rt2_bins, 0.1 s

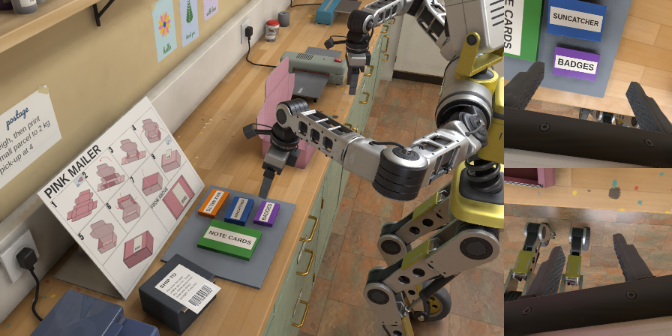R 377 -154 152, 0 0 -100, 34 -94 0, 60. L 456 357 117, 23 0 -97, 6 -100 2, 101. Base. Camera 132 1244 862, 31 -74 -60, -92 -39 0

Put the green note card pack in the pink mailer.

0 128 128 128 128 128 128 117 128 149 127 128 133 129 10 128 128 128
